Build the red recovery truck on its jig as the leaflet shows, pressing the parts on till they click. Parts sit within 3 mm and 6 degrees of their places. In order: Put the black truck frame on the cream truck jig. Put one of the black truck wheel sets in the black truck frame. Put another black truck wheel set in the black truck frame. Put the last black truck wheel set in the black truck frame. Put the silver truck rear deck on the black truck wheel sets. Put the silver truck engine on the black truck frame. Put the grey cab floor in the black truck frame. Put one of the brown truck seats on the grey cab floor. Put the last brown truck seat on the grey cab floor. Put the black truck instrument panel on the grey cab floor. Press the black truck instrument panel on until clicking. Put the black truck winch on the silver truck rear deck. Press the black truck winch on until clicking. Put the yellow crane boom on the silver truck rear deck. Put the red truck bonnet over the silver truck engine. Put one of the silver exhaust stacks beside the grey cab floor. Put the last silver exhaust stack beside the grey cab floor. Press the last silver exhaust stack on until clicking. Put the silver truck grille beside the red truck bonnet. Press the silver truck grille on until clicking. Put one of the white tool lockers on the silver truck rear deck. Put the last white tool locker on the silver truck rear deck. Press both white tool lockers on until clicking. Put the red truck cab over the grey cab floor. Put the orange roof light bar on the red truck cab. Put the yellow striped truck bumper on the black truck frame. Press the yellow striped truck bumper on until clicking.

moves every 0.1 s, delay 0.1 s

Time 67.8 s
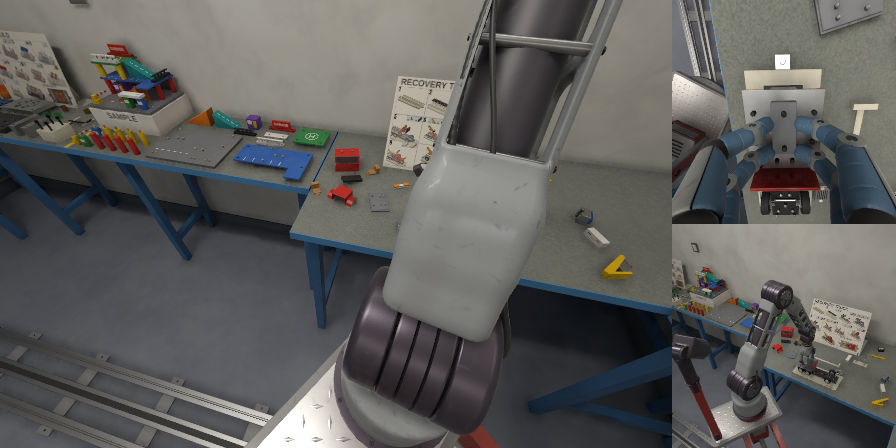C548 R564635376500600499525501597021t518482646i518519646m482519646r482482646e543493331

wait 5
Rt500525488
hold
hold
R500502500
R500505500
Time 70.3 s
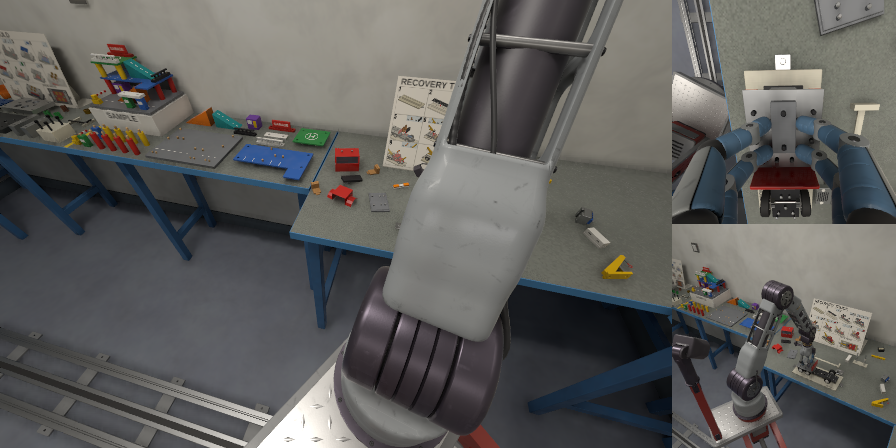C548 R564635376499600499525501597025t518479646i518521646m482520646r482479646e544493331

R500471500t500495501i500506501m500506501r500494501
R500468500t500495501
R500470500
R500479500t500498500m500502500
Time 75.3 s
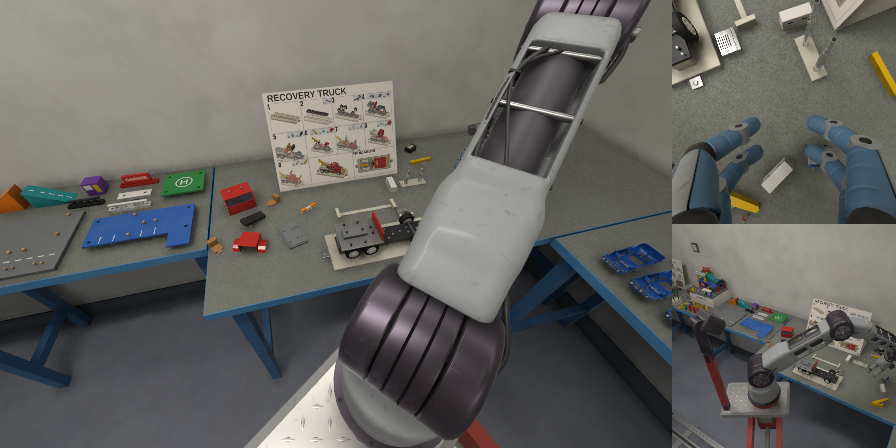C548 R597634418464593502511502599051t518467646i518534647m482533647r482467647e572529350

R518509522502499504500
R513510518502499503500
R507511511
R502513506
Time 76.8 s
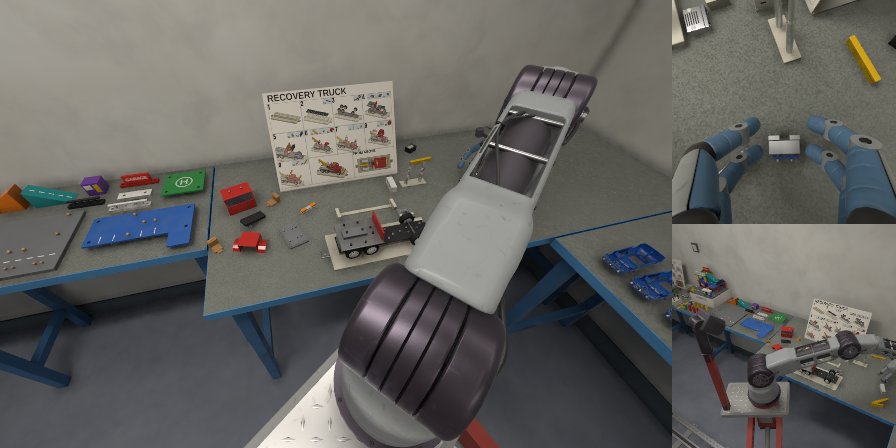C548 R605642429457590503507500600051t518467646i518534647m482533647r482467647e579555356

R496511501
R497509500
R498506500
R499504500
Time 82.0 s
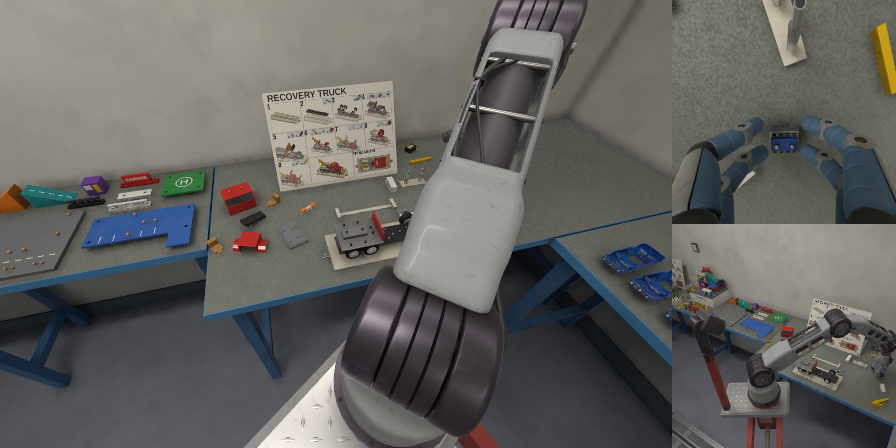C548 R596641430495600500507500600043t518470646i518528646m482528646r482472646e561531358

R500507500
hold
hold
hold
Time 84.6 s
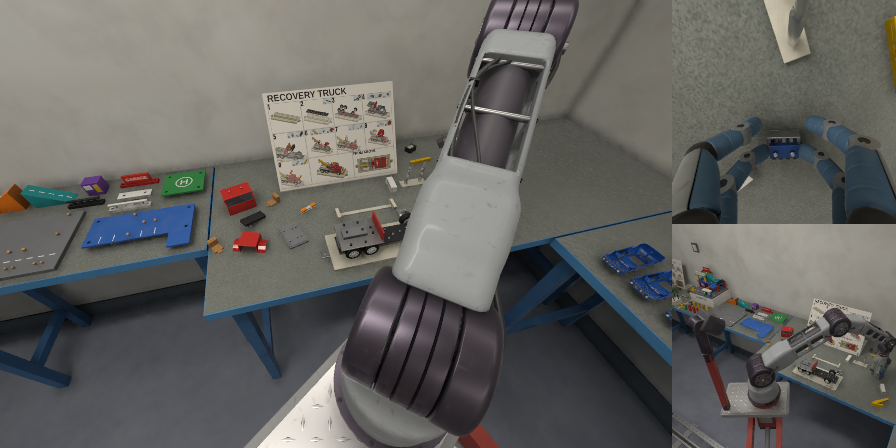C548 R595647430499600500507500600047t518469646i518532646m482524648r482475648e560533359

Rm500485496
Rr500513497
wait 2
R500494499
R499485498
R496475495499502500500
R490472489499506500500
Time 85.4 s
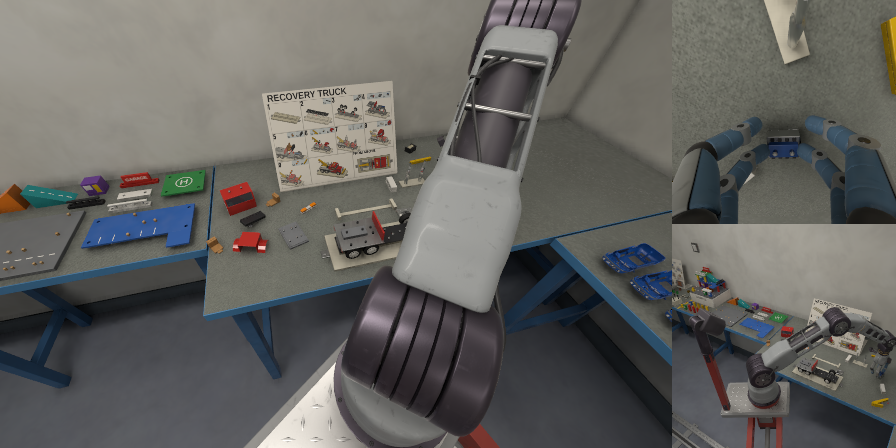C548 R595644430499600500507500600047t518469646i518532646m482523648r482475649e560531358

R479477476500514500500
R468486464500522500500
R460491455499529500500
R457491452499534500500
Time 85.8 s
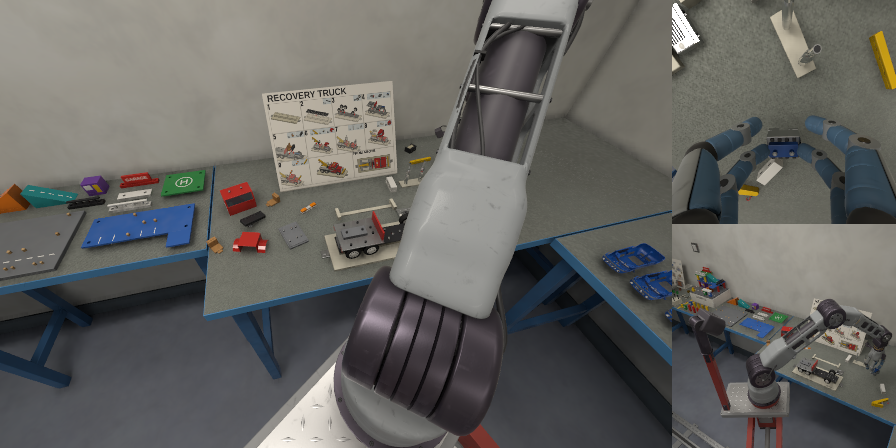C548 R587635421500600500525500597047t518469646i518532646m482523648r482475649e555517352

R457491451500537501500
R457491451500538501500
R456490451499537500500
R457488451499536500500
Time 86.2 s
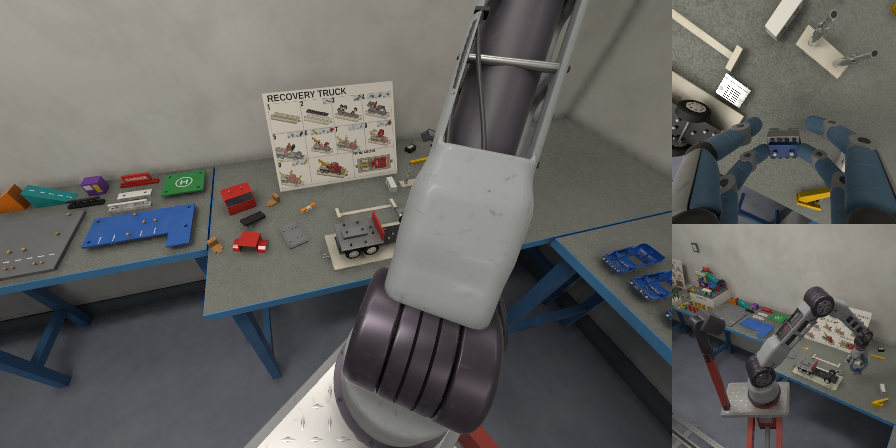C548 R570632401499600500568501574047t518469646i518532646m482523648r482475649e545501341

R458488453499533500500
R462491457500529501500
R470501466500521501500
R480511476499513501500
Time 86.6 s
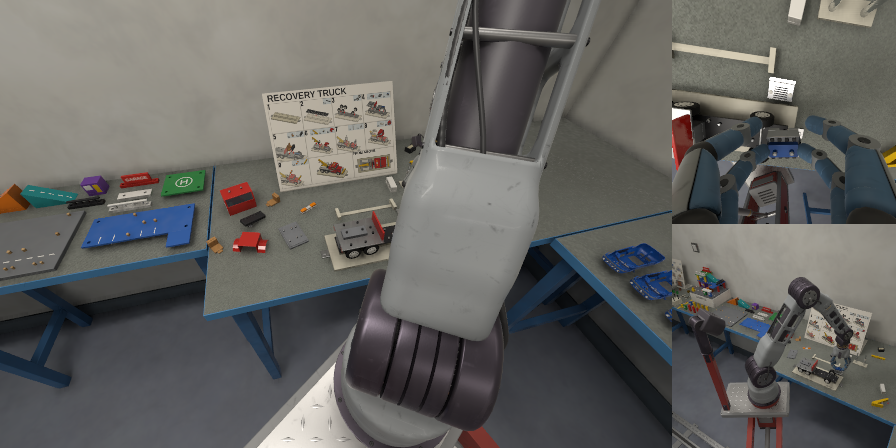C548 R553627382500600500593500536047t518469646i518532646m482523648r482475649e535489329

R489518488499506500500
R495518495499502500500
R499511500
hold
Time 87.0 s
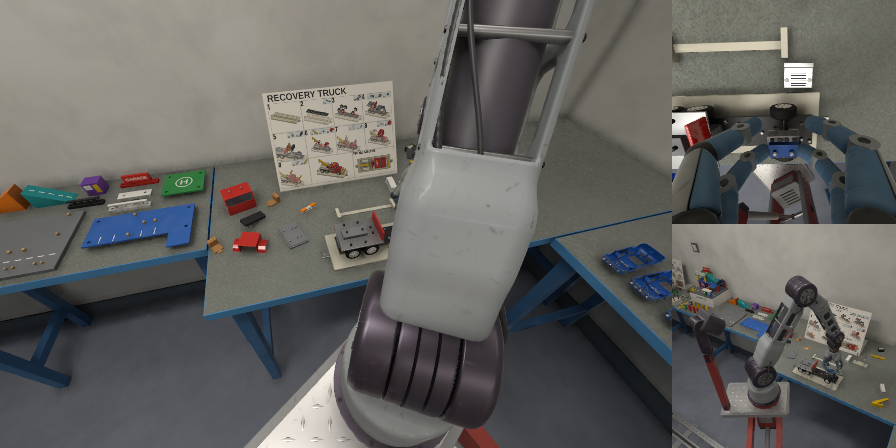C548 R547633376500600499597500524047t518469646i518532646m482523648r482475649e534489329

hold
hold
R500500500
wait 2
R501501500
R501503500
R501506500499500500500
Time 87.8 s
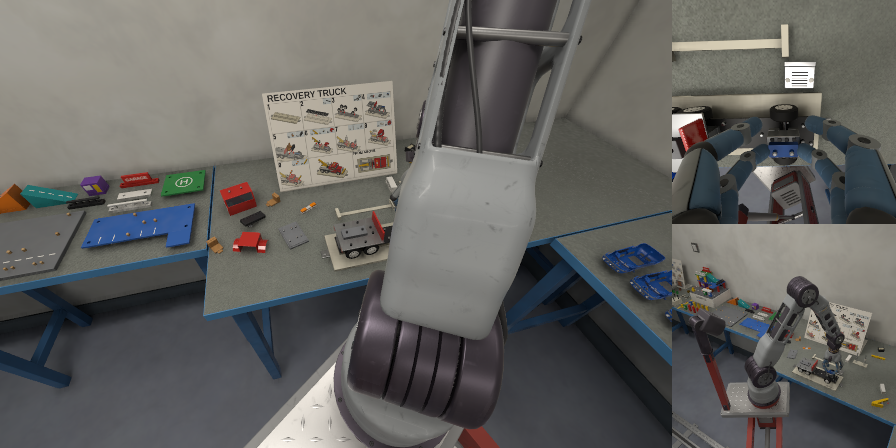C548 R547634376499600499597501524047t518469646i518532646m482523648r482475649e534490330

R500508500
R500507500
R500504500
hold
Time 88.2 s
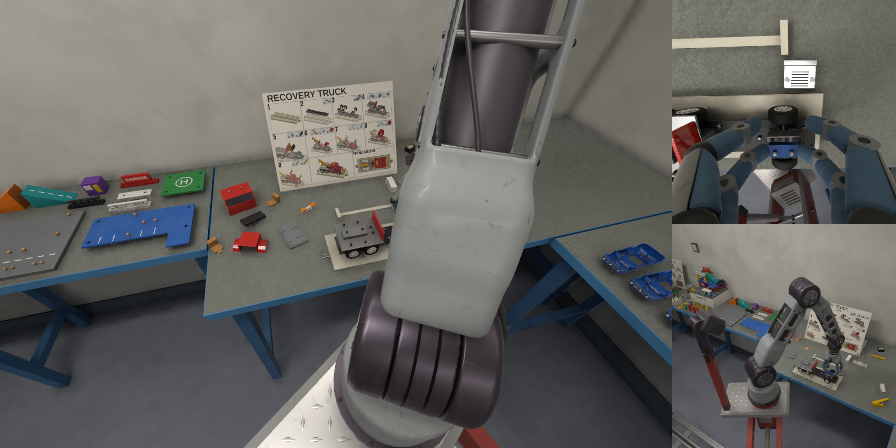C548 R548637376499600498597501524047t518469646i518532646m482523648r482475649e535492333

hold
hold
hold
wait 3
R500503500
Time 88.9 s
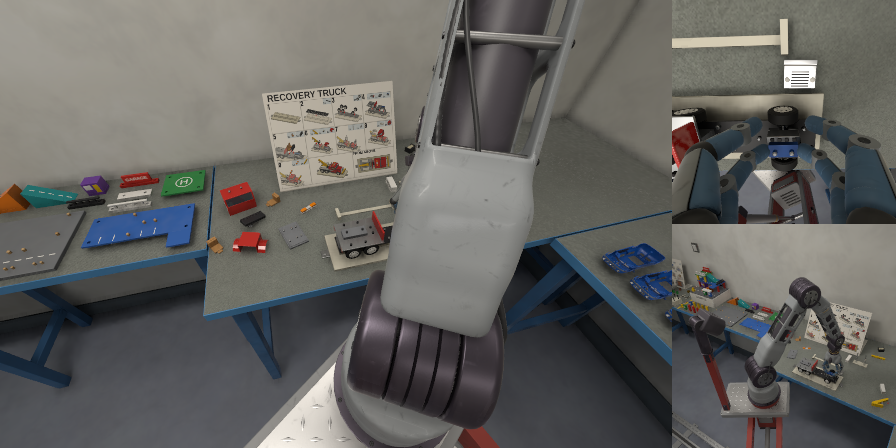C548 R548637376499600498597501524047t518469646i518532646m482523648r482475649e535492333

R500505500
R500507500
R500509500r500511497
R499511499m500491498
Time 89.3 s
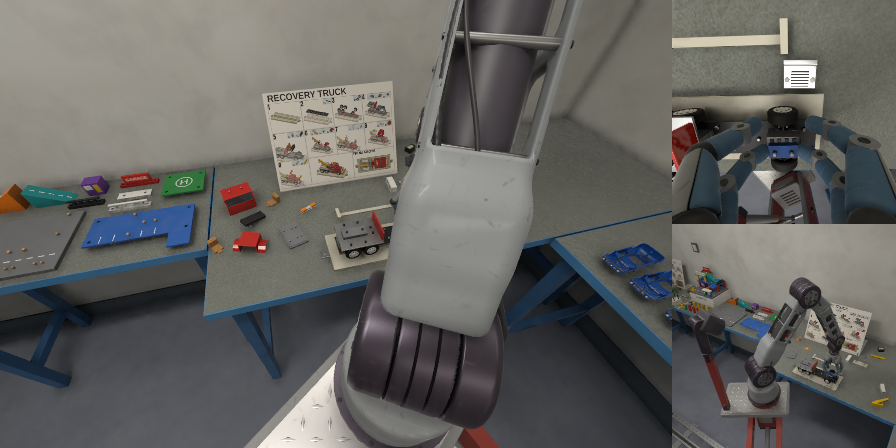C548 R548638376499600498597501524047t518469646i518532646m482522648r482475648e535492333

R499512499m500490498r500512498
hold
hold
hold
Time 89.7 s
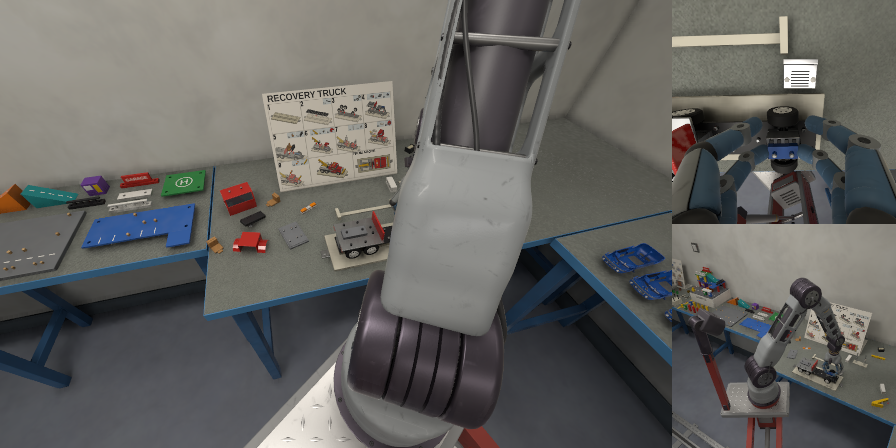C547 R548638376500600497597501524047t518469646i518532646m482522647r482475647e535493334

R500506499
R500502499
R499502499
hold
R500503500
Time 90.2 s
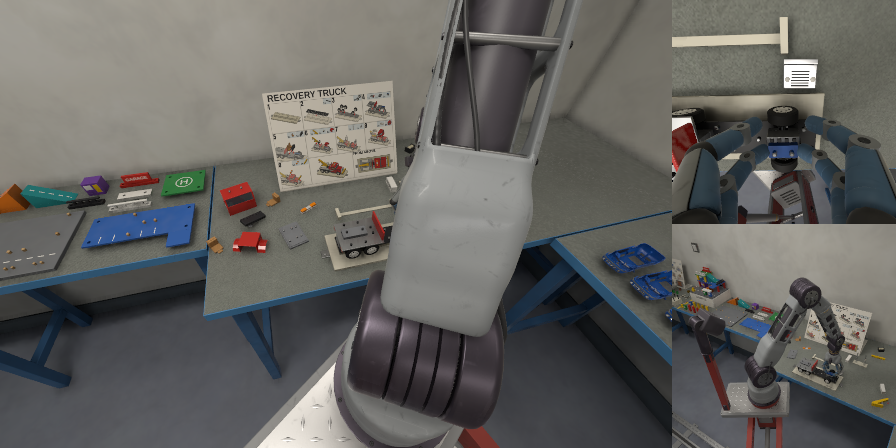C548 R548638376500600497597501524047t518469646i518532646m482523648r482475648e535492333

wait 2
Rm500508500r500494500
Rm500510500r500491500
Rr500490500
Rm500508500r500491500
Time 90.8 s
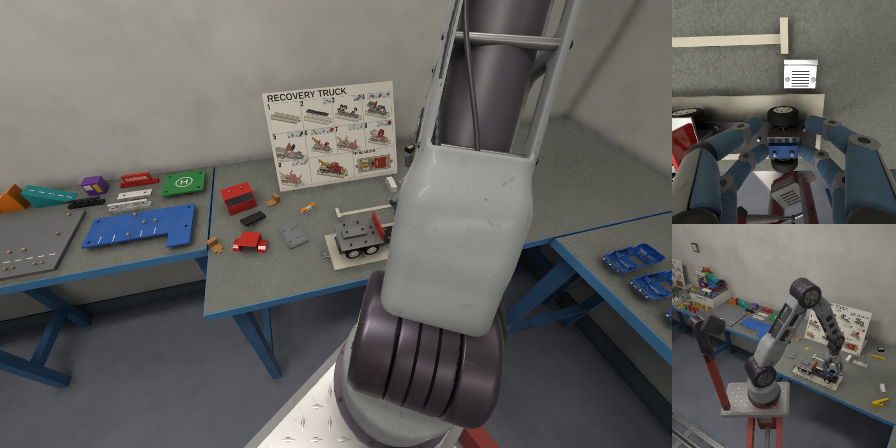C548 R548638376499600498597501524047t518469646i518532646m482527648r482472648e535493334

Rm500500499r500500499
Rm500498499r500504498
hold
hold
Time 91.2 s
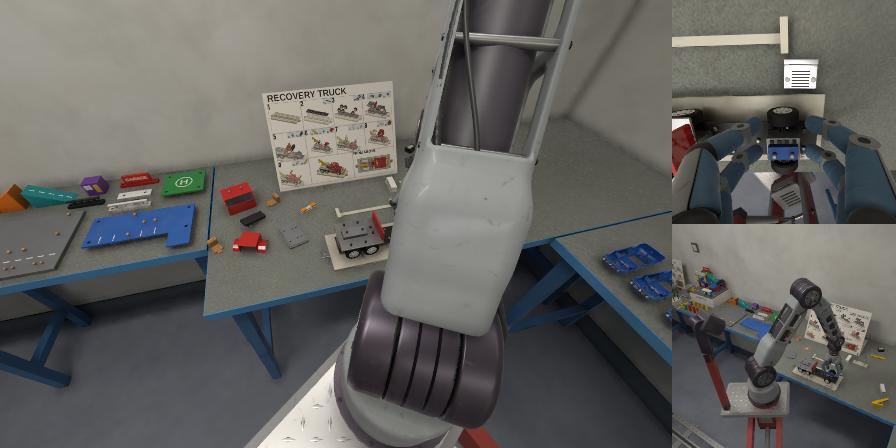C548 R548638376499600498597501524047t518469646i518532646m482532647r482467648e535493334

Rm500499500
Rr500501500
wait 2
R500496500
R500491500
R500487500
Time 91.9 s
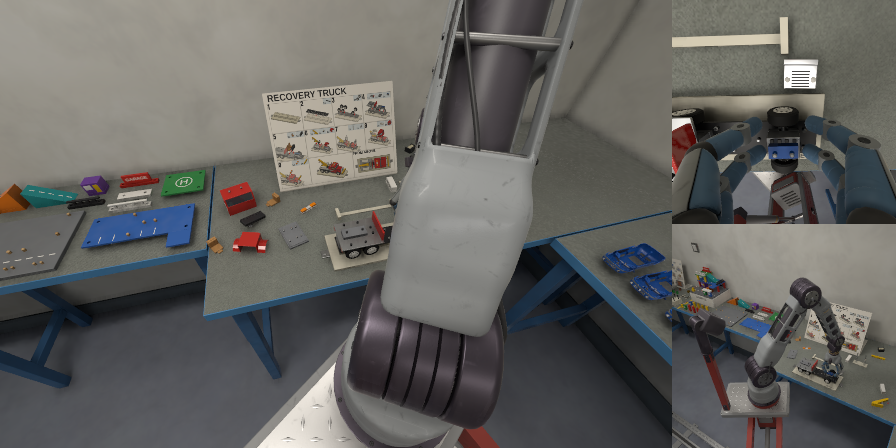C548 R548637376499600498597501524047t518469646i518532646m482530647r482470646e535493333

R500487500
R500491500
hold
hold
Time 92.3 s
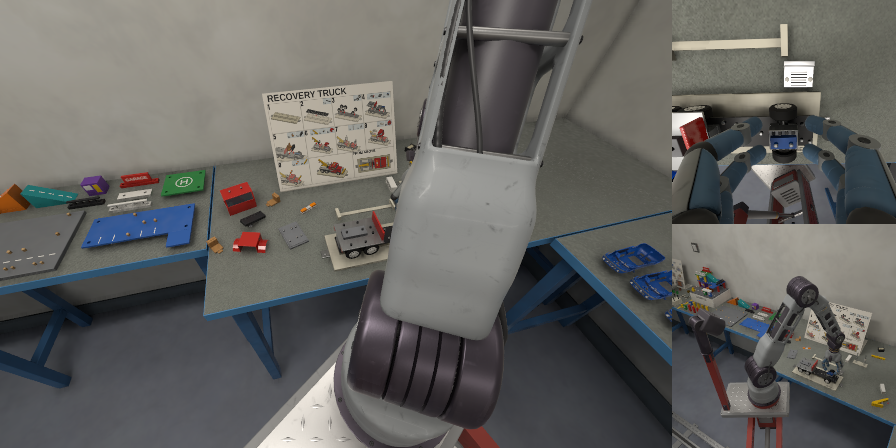C548 R548633376499600498597501524047t518469646i518532646m482530647r482470646e534490330

hold
Rt500498501i500502501m500502500r500498501
Rt500488504i500512503m500512503r500487503
Rt500476504i500527503m500528503r500472503
Rt500465501i500535501m500534501r500462500
Rt500471497i500531497m500533497r500467497
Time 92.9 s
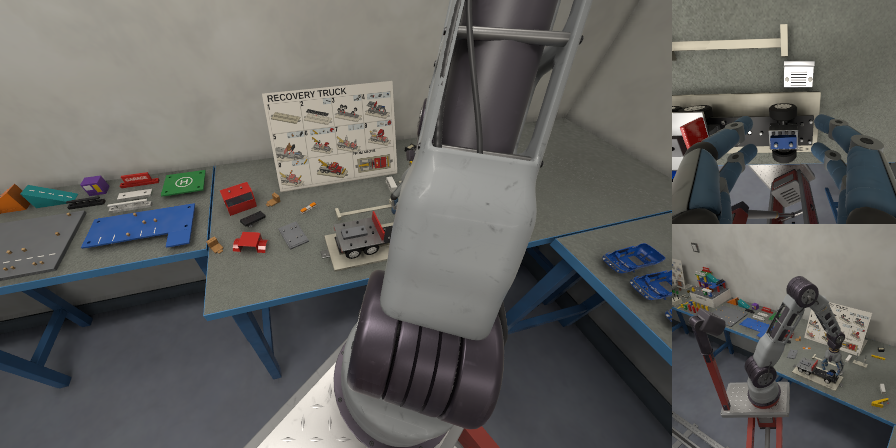C548 R548633376499600498597501524081t518452650i518549650m482547650r482453650e534490330

hold
Rt500490497
hold
Ri500502500
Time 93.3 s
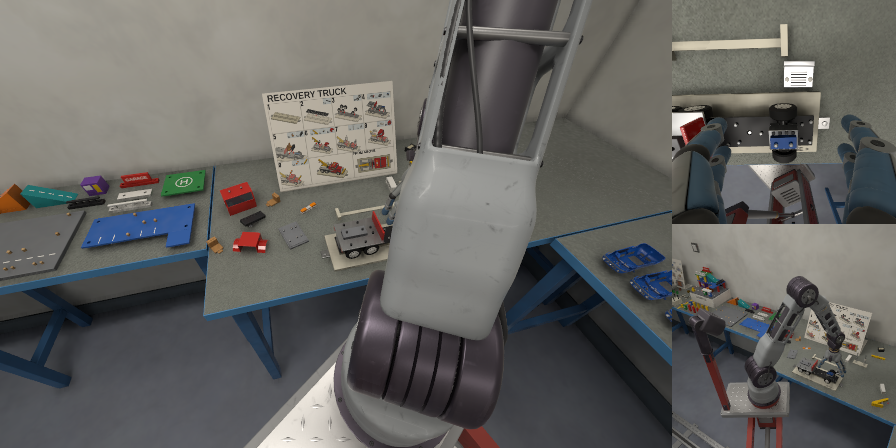C548 R548633376499600498597501524126t518427647i518573647m482573647r482427647e534490330

Rt500501500
R499496500t500508500i500496500m500497500r500503500
R498488500500498500500t500511500i500491500m500493500r500507500
R492480500500494500500t500512500i500489500m500491500r500510500
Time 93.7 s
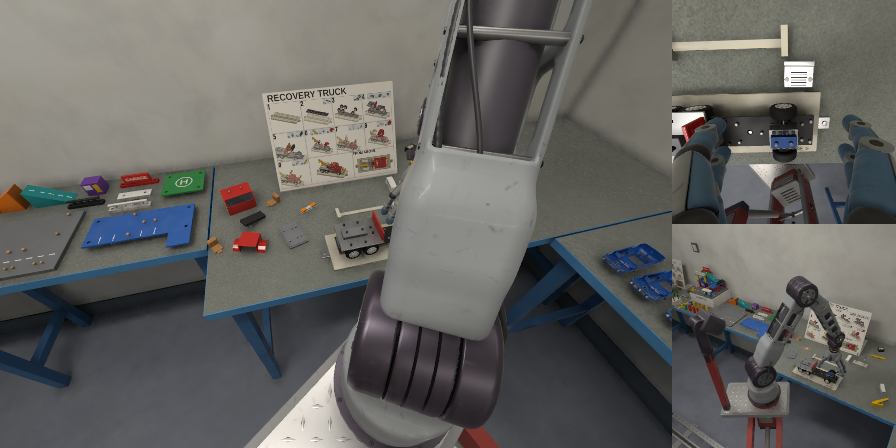C548 R547632376499600498597501524126t518430647i518572647m482572647r482428647e534490330

R484474500500489500500t500510500i500489500m500490500r500511500
R473474499500484500500t500507500i500489500m500490500r500510500
R464479499500480501500t500505500i500489500m500490500r500511500
R457487499500478501500t500504500i500489500m500490500r500511500
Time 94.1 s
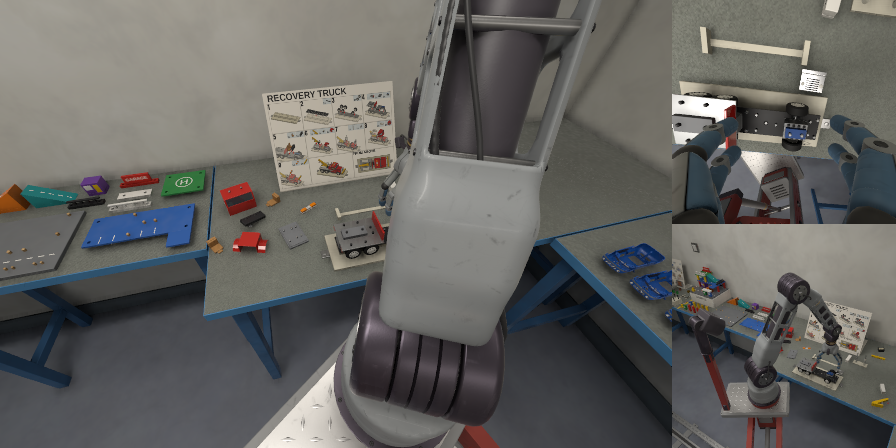C548 R540622376500600498591501541100t518442647i518558647m482559647r482441647e529485322

R455493498500477501500t500505500i500489500m500490500r500511500
R454496498500476500500t500506500i500489497m500490500r500511499
R454498499500475501500t500507500i500489492m500489496r500511494
R453499499500474501500t500508500i500489488m500489492r500511490
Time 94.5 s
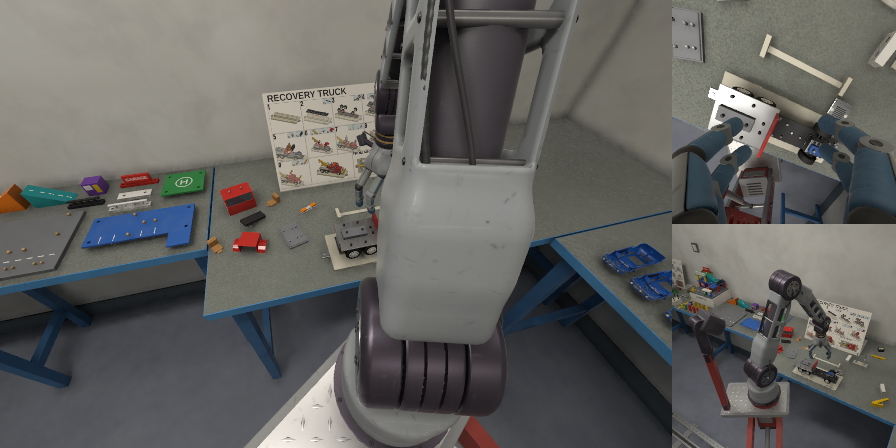C548 R522619375500600498573501568080t518448647i518544645m482548647r482454646e520482319

R454499498501473501500t500508497i500495493m500489488r500511486
R454500498501473501500t500509494i500496493m500496493r500504493
R454500498500473501500t500509491i500497495m500496493r500503494
R453502499500473501500m500498496
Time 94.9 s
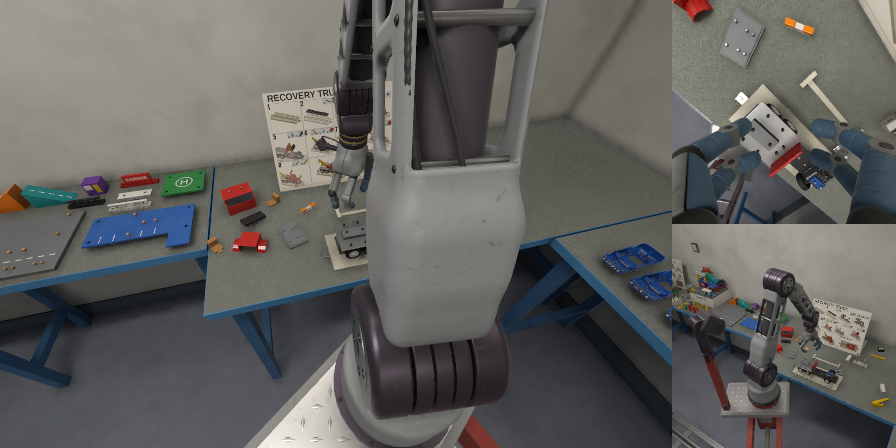C548 R503619375500600499543501590060t518459643i518535635m482536636r482466634e512482318

R454502498500473500500t500504494i500499498m500497496r500501498
R454505499500473500500t500503495m500499498
R455509498500474501500t500503496i500499500m500499500r500501500
R458516498500475501500t500502501i500496499m500496498r500504499
